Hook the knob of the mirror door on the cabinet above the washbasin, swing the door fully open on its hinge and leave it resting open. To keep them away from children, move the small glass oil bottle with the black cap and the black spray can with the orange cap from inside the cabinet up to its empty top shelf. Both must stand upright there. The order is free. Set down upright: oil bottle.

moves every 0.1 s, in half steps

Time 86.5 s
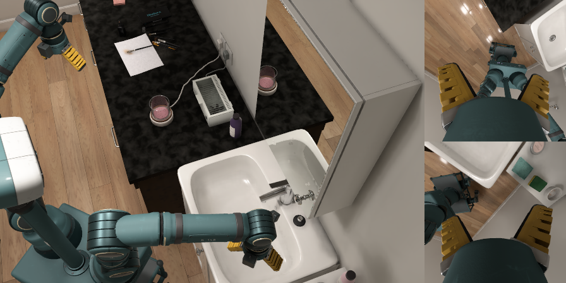C555 R524774346500600500590500457087e440718340 L383725481500600500590500457087e337720425

R500500500500500500472
R499498506503504499500
R499496515507510495500
R498496526512518490500
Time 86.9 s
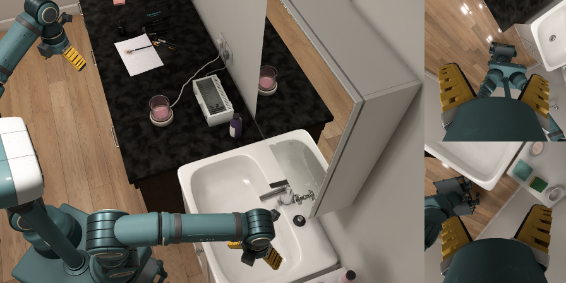C555 R524774348502600503588499453081e440718340 L384725481500600500590500457087e337720425

R497494535515524488500
R496494541519528485500
R498492542520530483500
R499494540521530486500
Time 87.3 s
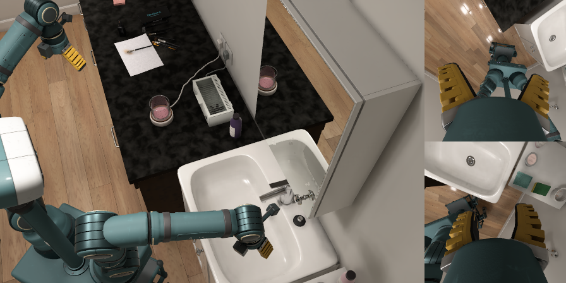C555 R524773356514598514577498436060e434717339 L383725481500600500590500457087e337720425

R500494538523530487500
R501498537524530485500
R502498535524530485500
R502498535524528485500
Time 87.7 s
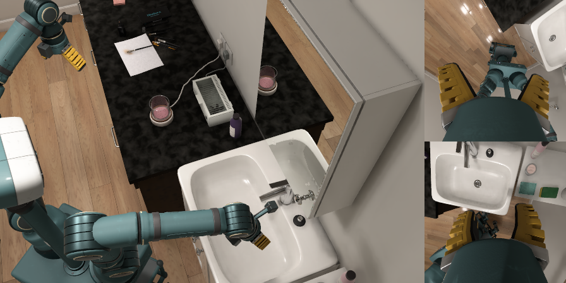C555 R524772363528593525562503421060e428717338 L383725481500600500590500457087e337720425

R504498531524528488500
R504498531525528486500
R505498530527528487500
R504500527527526487500
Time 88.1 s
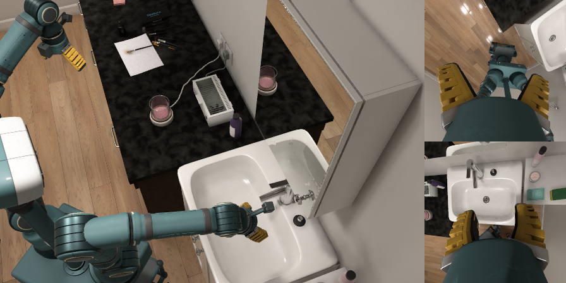C555 R525772370542584535546513412060e423717337 L383725481500600500590500457087e337720425

R507502526527526487500
R507504526527526487500
R506504523529526488500
R507502522529526488500
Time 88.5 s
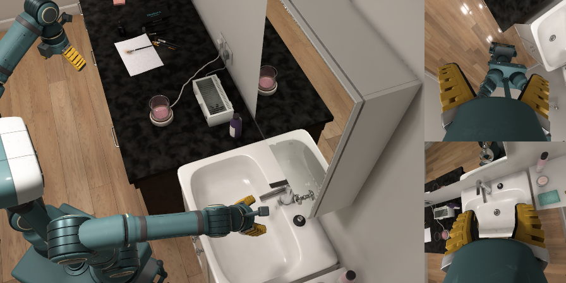C555 R526773375556572541531528409060e419718336 L383725481500600500590500457087e337720425

R508504520529524488500
R510506519529522488500
R509506516531524489500
R509506516531524489500
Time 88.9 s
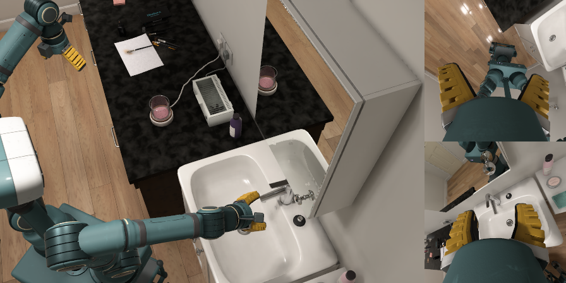C555 R528774379568558544518545413060e418719333 L384725481500600500590500457087e337720425

R510506515531522489500
R510508515531520489500
R513510514532522487500
R512510511533522488500
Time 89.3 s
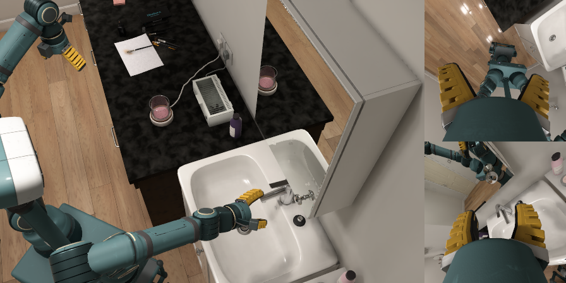C555 R530775382579543544510562422060e423722322 L383725481500600500590500457087e337720425

R513510509532520490500
R513510509533520488500
R513510509532520487500
R513510509532520487500
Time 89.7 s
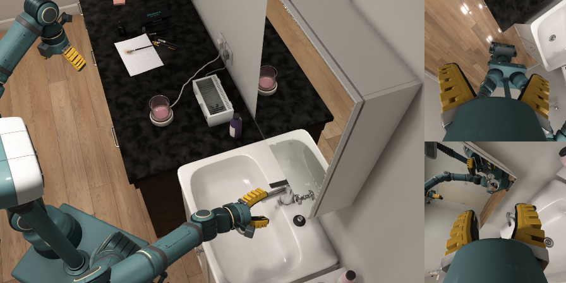C555 R533777383587528541506576435060e434729310 L383725481500600500590500457087e337720425

R515510506533520488500
R516512504533518488500e562520490
R516514504533518488500
R517514502532518487500
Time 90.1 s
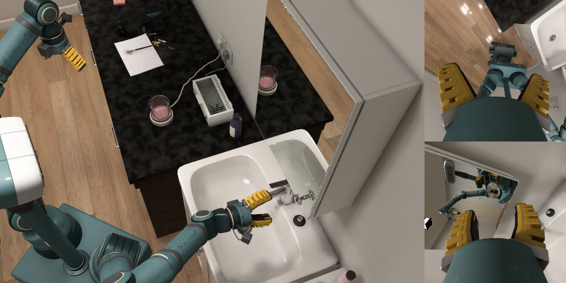C555 R537780384594510532505590457060e447733308 L384725481500600500590500457087e337720425

R515514501532518487500
R512510502528514490500
R509508500523510492500
R505504498514506494500
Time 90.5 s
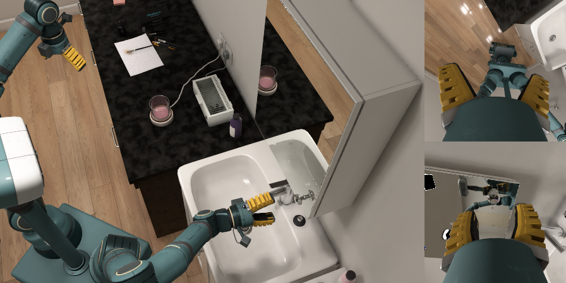C555 R539782384597498525509596474060e456732314 L383725481500600500590500457087e337720425

R503502499
hold
hold
R504500502
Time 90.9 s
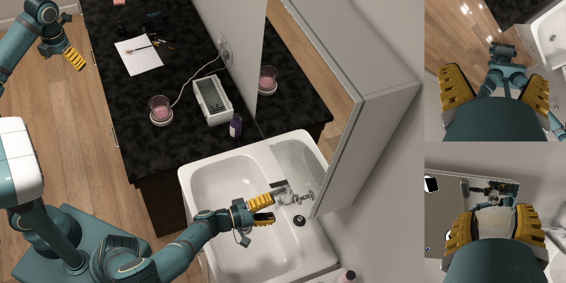C555 R539782384597497524509596475060e457732315 L383725481500600500590500457087e337720425

R516500504
R533498511
R552496516e522486548
R567496522e525480568
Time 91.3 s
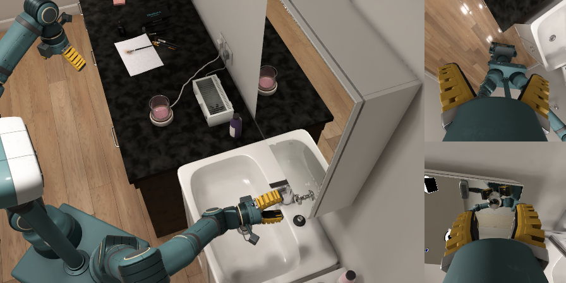C555 R547782387597497524509596475060e459730321 L383725481500600500590500457087e337720425

R568498520e522478582
R560498518e512476588
R547498514e502476594
R536498510e491474602
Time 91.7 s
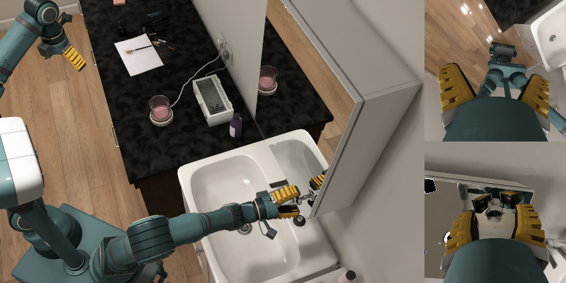C555 R559781390597497524509596475060e462725339 L383725481500600500590500457087e337720425

R520500504
hold
R501500498
R501500498500502500460
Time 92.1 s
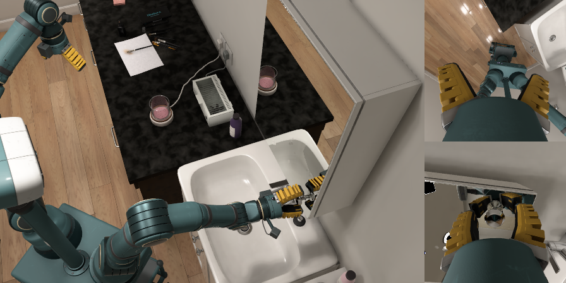C555 R560781390597497524509596475060e461723348 L383725481500600500590500457087e337720425

R499500502500502500460
R499500502500500500460
hold
R501500498500500500460
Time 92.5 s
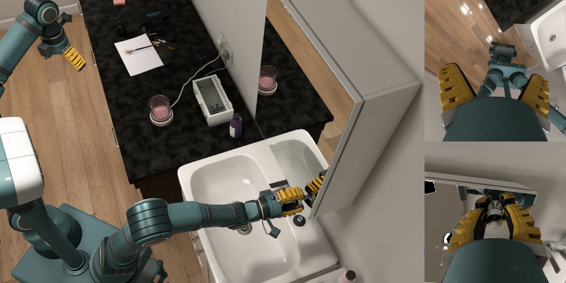C555 R560781391597497524509596475033e461723348 L383725481500600500590500457087e337720425

R500500500500500500468
R500502500500502500500
R492500498501506498500
R480500494501512498500e509512453
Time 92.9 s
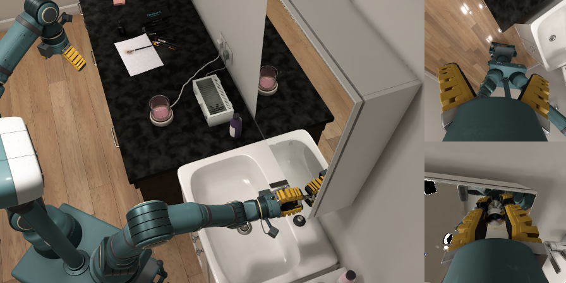C555 R559781390598496521509596475029e461723347 L384725481500600500590500457087e337720425

R462502491501520498500e509514441
R446500487501526498500
R430500488501532498500
R422500488501536498500
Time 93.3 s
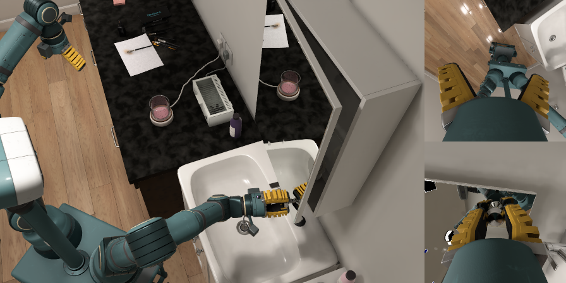C555 R550781388600495506506596474029e462726337 L383725481500600500590500457087e337720425

R413500493501540498500
R404500497501542498500
R399500503499540497500
R394500507499538497500
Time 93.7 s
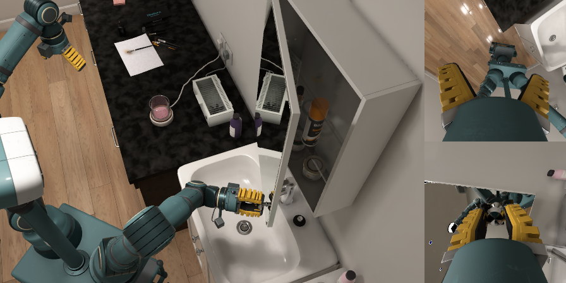C555 R531781387597493478500596473029e461724343 L383725481500600500590500457087e337720425

R391500515500538500500
R389500523500538500500
R389500530500536500500
R394500537499532502500e444484597
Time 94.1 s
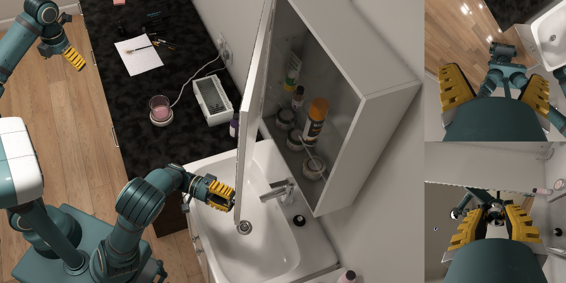C555 R505781392587493451493597475029e455720359 L383725481500600500590500457087e337720425

R394500546500522504500
R398500552501508507500
R400502560504496509500
R406502566505486512500
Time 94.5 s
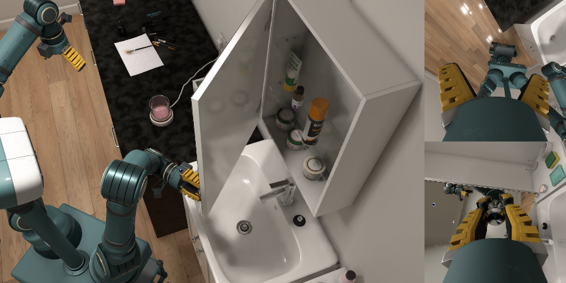C555 R484781401584498446487596477029e444718372 L383725481500600500590500457087e337720425

R409502574509478514500
R415502579509474514500
R423502586511472513500
R425502594511474510500
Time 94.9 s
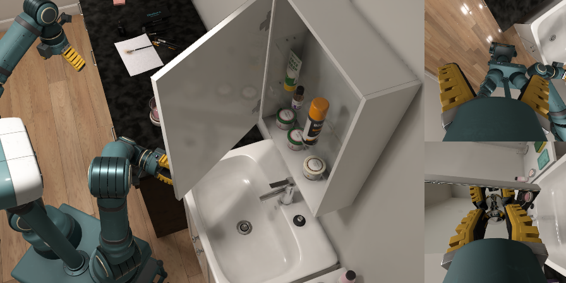C555 R466781416591511460480596481030e436717376 L383725481500600500590500457087e337720425

R432502600511478508500
R440502602511484506500
R448502606511486506500
R456502608509490505500
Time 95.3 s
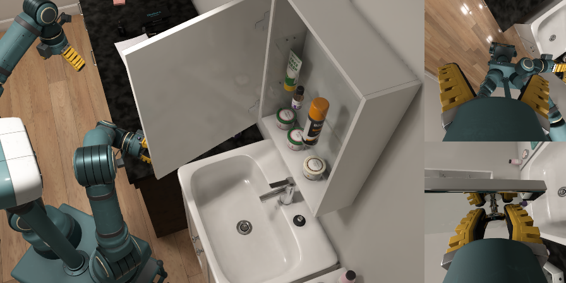C555 R452781435593518469477596486031e425719385 L383725481500600500590500457087e337720425

R462502611509492505500
R469502610509494505500
R475502611510496503500e456534567
R480502614510498503500e458542571
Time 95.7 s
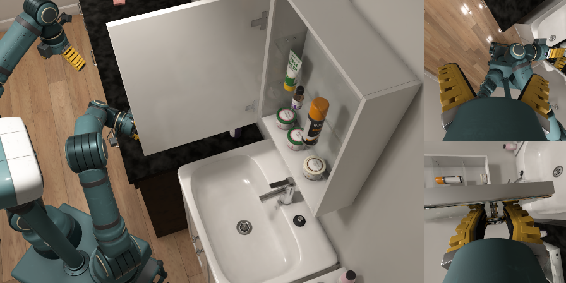C555 R444781457594523473474596492030e415725398 L383725481500600500590500457087e337720425

R487502611510498503500
R493502598508498502500
R497500573507498499500
R501500550
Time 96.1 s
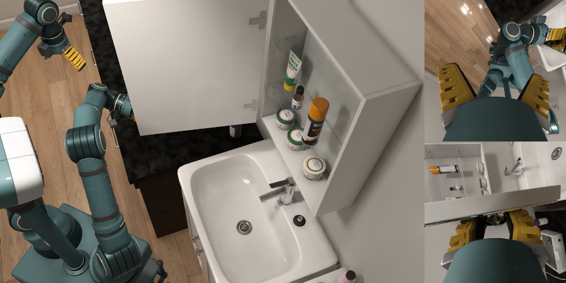C555 R442781475593525474474596496029e410733411 L383725481500600500590500457087e337720425

R502500539504500500500
R503500533
R502500522
hold
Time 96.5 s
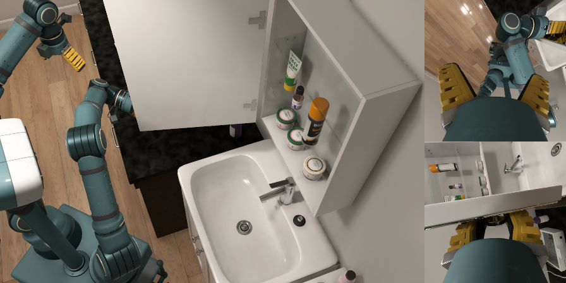C555 R442781478593525474473596498029e409737415 L383725480500600500590500457087e337720425

hold
R503500515502498501513
hold
hold
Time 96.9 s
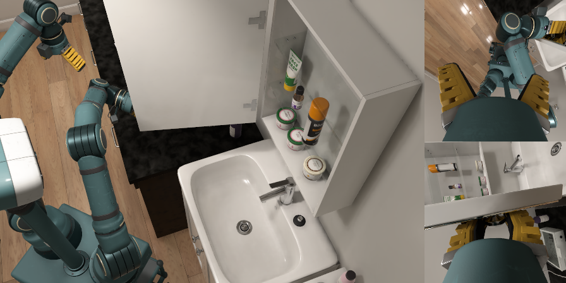C555 R442781478593526474473596498031e409736415 L383725481500600500590500457087e337720425

hold
R501502507
hold
R496498500
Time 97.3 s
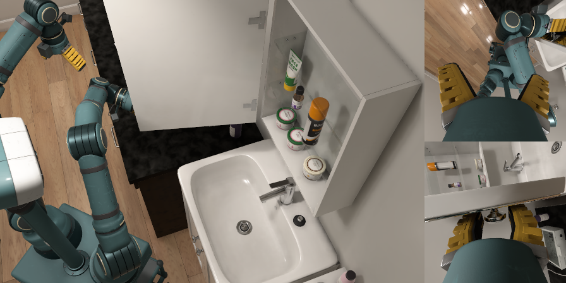C555 R442781480593526474473596498045e409737415 L383725481500600500590500457087e337720425

R476494507
R451488512501498498500
R421480508502494492500e437514496
R403474499501488485500e410512477
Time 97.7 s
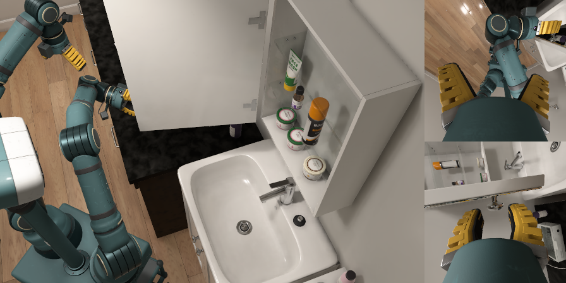C555 R431778482595523477476597498045e403739415 L384725481500600500590500457087e337720425

R412468469499478481500e419486444
R434462440494470481500e455456415
R467456412490466485500e494432391
R490456404488466489500
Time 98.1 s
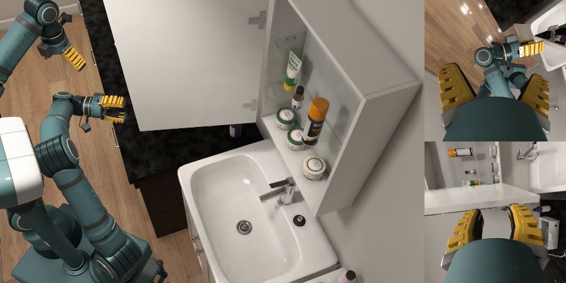C555 R419770468599511498489599490045e393731400 L383725481500600500590500457087e337720425

R508456400486464493500
R519456399482464495500
R535454396480466496500
R543456398480468496500
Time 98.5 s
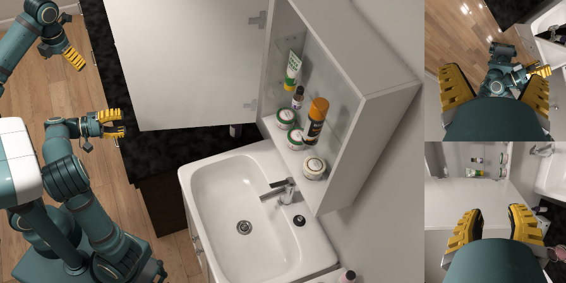C555 R423763450598508519497597478045e408718375 L383725481500600500590500457087e337720425

R551458400478468495500
R556458403478468495500
R562460408477470497500
R566464417477472497500
